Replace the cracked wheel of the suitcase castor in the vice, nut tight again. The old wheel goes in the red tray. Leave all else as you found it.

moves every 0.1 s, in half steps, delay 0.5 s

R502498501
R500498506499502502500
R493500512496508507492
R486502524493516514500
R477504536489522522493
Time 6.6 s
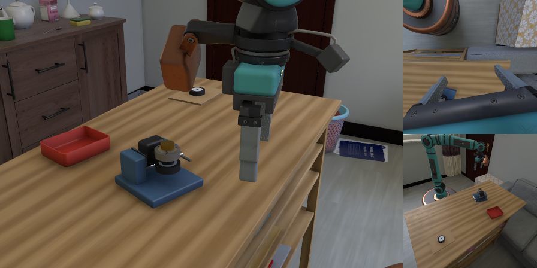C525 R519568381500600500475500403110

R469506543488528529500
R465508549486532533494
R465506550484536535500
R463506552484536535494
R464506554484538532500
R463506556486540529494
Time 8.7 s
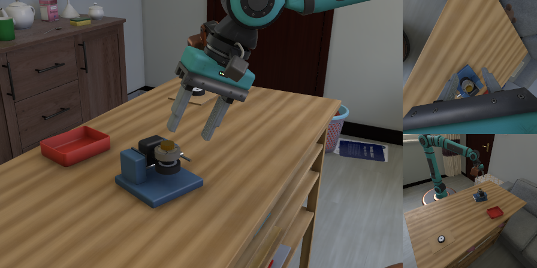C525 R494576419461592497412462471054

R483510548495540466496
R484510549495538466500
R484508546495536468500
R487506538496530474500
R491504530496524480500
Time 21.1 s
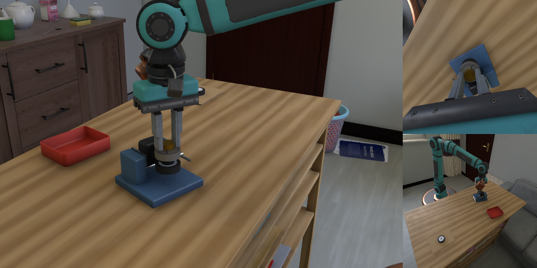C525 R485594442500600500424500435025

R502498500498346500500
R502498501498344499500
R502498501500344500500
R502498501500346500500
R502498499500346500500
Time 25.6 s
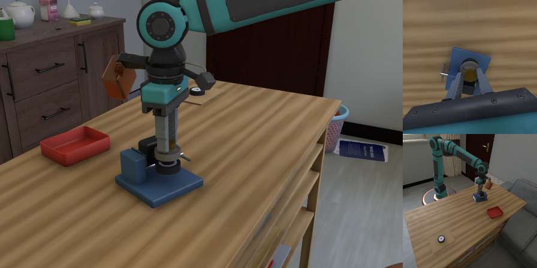C525 R485594442500600500449500414032

R502498500500654498500
R502498500500654498500
R502498499500646500500
R502496499500608500500
R501496499500564500500
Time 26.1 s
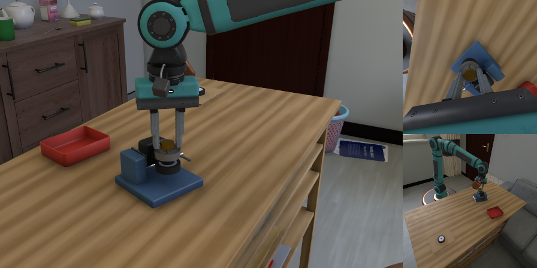C525 R485594442499600500400499501032

hold
R502498501498508499468
hold
hold
hold
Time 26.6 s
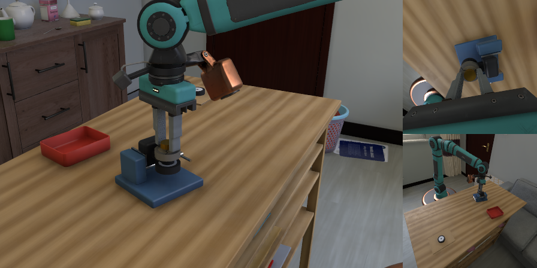C525 R485594442500600500441500581032

R502498501500492500500
R502498501500454500500
R502498501500408500500
R503498500500372500500
R503498500500356500500
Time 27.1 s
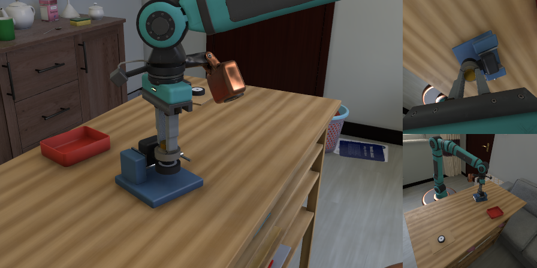C525 R485594442500600500447500585024

R503498500500350500500
R503498501501346502500
R502498500500346502500
R502498500500346502500
R502498500500346500500
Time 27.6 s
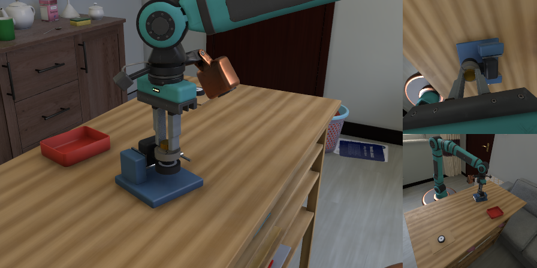C525 R485594442500600500414500551024

R502498501500346500500
R502498501499346502500
R501498501499346501500
R503498501498346501500
R502498499500346500500
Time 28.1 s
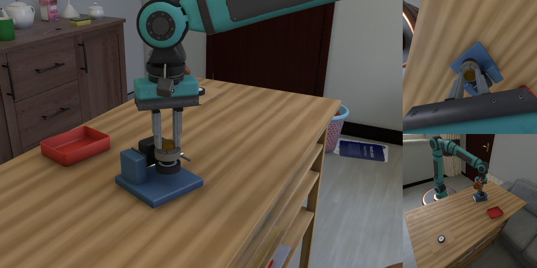C525 R485594442500600500412500452024

R502498500500346502500
R502498500500346500500
R502498501500346500500
R502498501500344500500
R503498500500344500500
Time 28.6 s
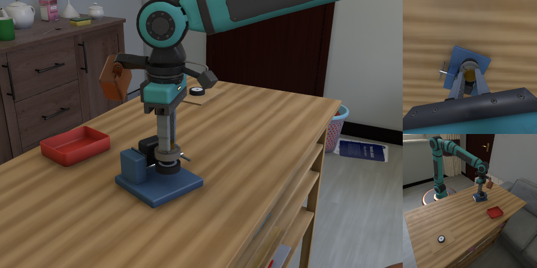C525 R485594442500600500497500400024

R503498500500346500500
R502498499500346500500
R502498500500346500500
R502498500500346500500
R502498500500346500500
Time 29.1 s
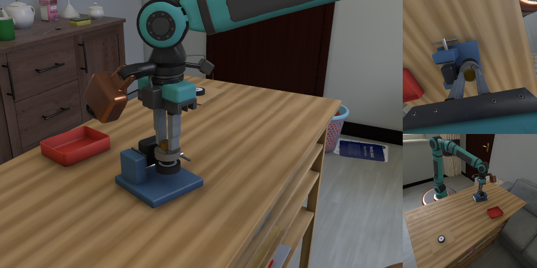C525 R485593442500600500585500447024

R502498501500346500500
R503498499500352500500
R503498500500392500500
R503498501500436500500
hold
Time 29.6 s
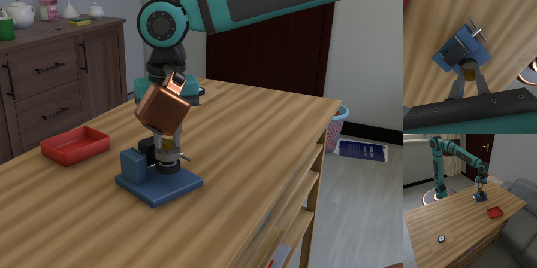C525 R485593442500600500588500547024

hold
hold
hold
R502498499500500500510
R502498499500500500507
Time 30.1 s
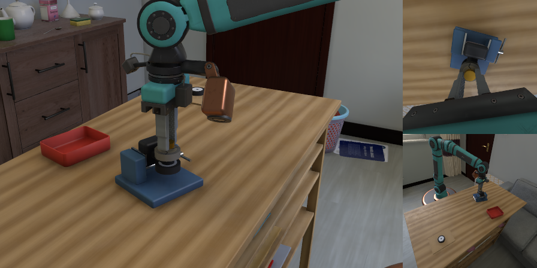C525 R485593442500600500530500595024

hold
hold
R502498501500508500500
R502498501500548500500
R502498501500592500500
R502498499500628500500
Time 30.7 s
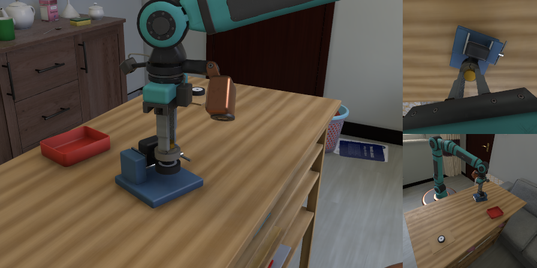C525 R485593442500600500528500596031

R502498499498644501500
R502496499498652501500
R502496501499654502500
R502496501500654500500
R502498501500654500500
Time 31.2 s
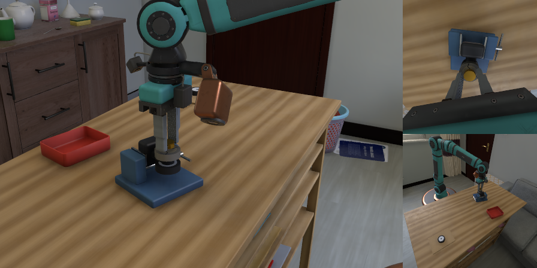C525 R485594442500600500561500579031

R502498500500654500500
R502498500500654500500
R503498501500654500500
R503498501500654500500
R503498500500654500500
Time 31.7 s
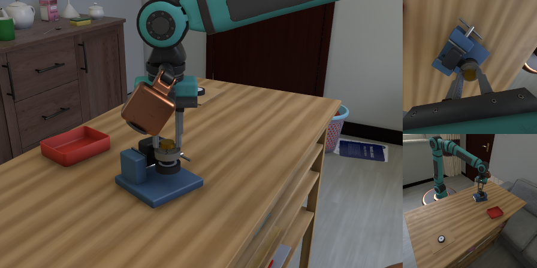C525 R485593442500600500599500488031

R503498500502654501500
R502496501502654501500
R502496500500654500500
R502496500500654500500
R502498500500654500500
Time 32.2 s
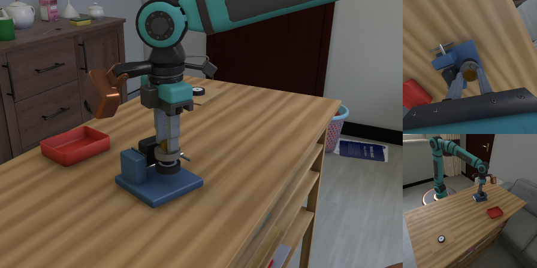C525 R485594442501600500540499408031

R502498499500654500500
R502498499500654500500
R501498501501654499500
R502498501501654498500
R502498501501654498500
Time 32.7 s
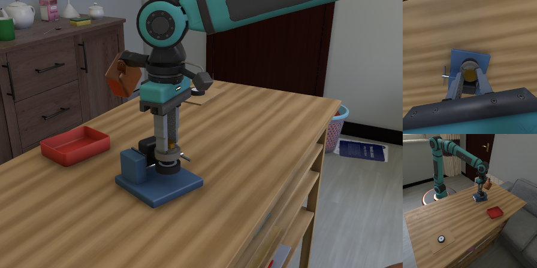C525 R485593442500600499441500420031

R502498500500654500500
R502498500500654500500
R502498499500646500500
R502498499499608498500
R501496501499564499500
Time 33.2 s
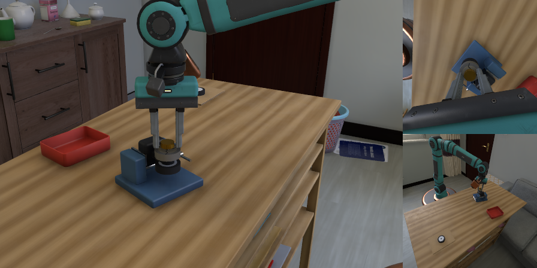C525 R485594442500600500401500511031

R502496501
R502496501500508500468
hold
hold
hold
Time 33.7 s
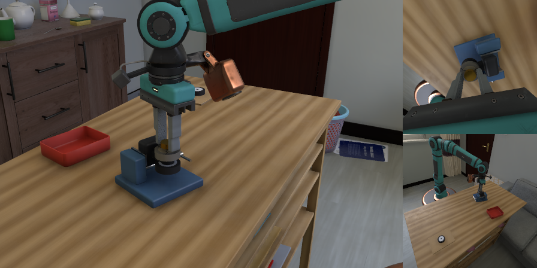C525 R485594442500600500443500582031

R502498501500492500500
R502498501500454500500
R502498501500408500500
R502498501500372500500
R503498500501356501500
R503498500501350502500
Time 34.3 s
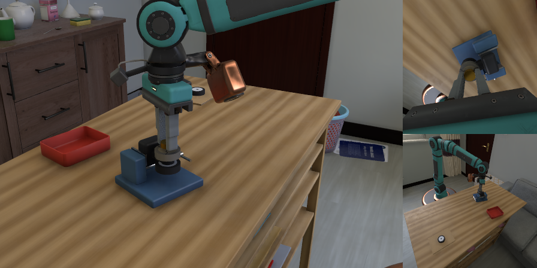C525 R485593442500600500446500584024

R502498499501348502500
R502498500500346502500
R502498500500346502500
R502498500500346502500
R502498501499346502500
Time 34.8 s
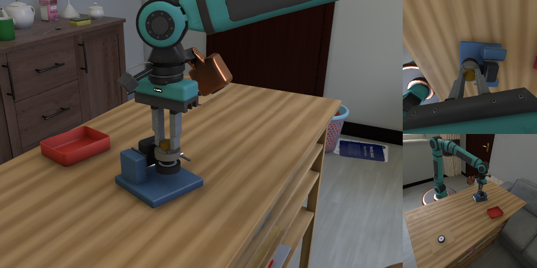C525 R485593442500600500406500533024

R502498501499346502500
R503498500499346501500
R503498501498346501500
R502498499498344501500
R502498500500344500500
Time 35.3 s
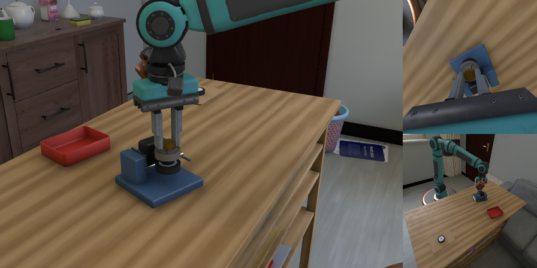C525 R485593442500600500424500435024

R502498500500346500500
R502498501500346500500
R502498501498346499500
R502498501500346500500
R503498500500346500500
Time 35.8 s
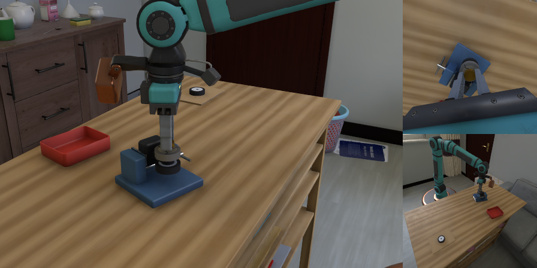C525 R485593442500600500518500402024

R503498501500346500500
R502498500500346500500
R502498500500346500500
R502498500500346500500
R502498501500346500500
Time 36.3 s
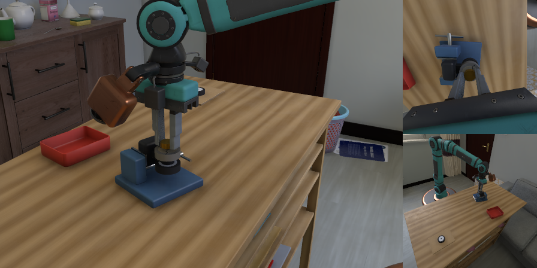C525 R485593442500600500594500466024

R502498501500352500500
R501498501500392500500
R503498501500436500500
hold
hold
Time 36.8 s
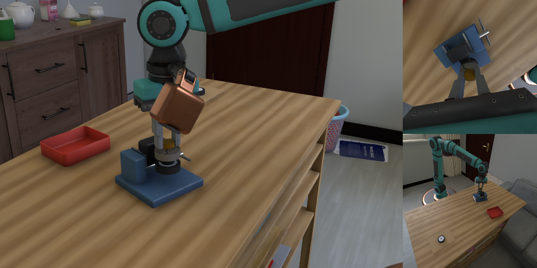C525 R485593442500600500577500564024

hold
hold
R502498499500500500510
R502498499500500500508
hold
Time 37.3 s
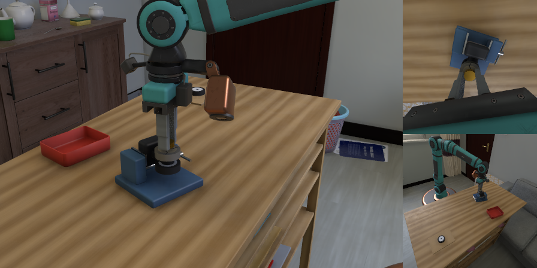C525 R485593442500600500529500596024

hold
R502498501500508500500
R502498501500546500500
R502498501500592500500
R502498499500628500500
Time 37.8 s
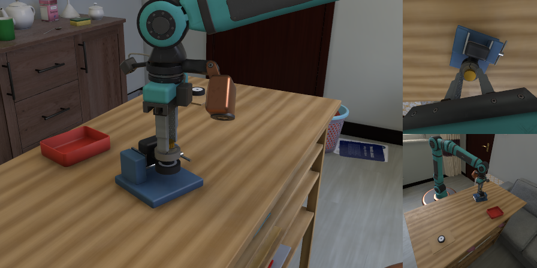C525 R485593442500600500528500596032

R500496500500646500500
R500496500500652500500
R502496501500654500500
R502498501500654500500
R502498501499654502500
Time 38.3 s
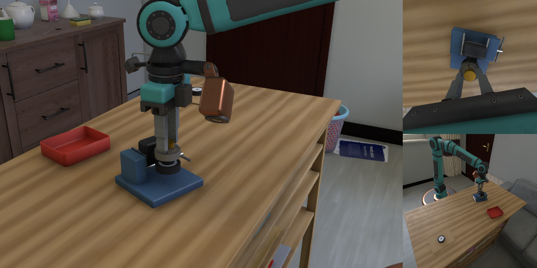C525 R485593442500600500554500584032

R502498500500654502500
R502498500500654502500
R503498501500654500500
R503498501500654500500
R503498500500654500500
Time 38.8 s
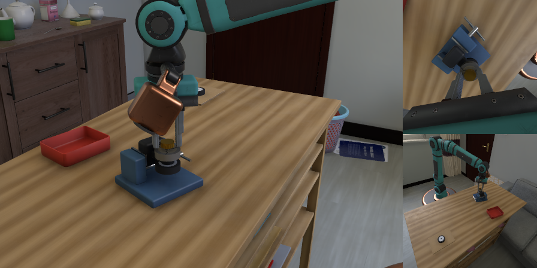C525 R485593442501600500600499498032

R503496500500654500500
R503496499500654500500
R502498500500654500500
R502498500500654500500
R502498500502654500500
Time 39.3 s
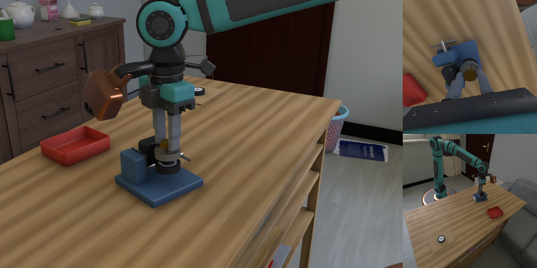C525 R485593442500600500549500413032

R502498499502654499500
R502498499502654499500
R501498501500654500500
R502498501500654500500
R502496501500654500500
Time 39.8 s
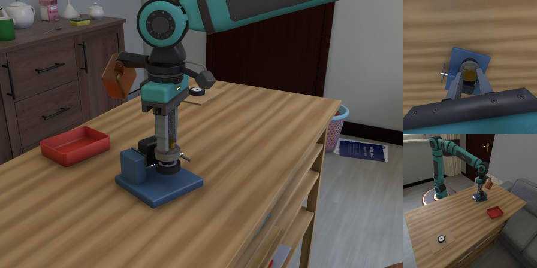C525 R485593442500600499449499414032

R502496500500654500500
R502498500500654500500
R502498499499646498500
R502498499499608498500
hold
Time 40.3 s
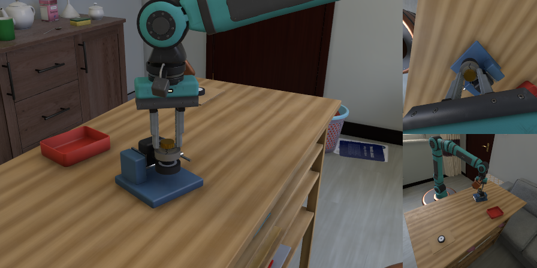C525 R485593442500600500400500501032

R502498501500526500500
R502498501500508500468
hold
hold
hold
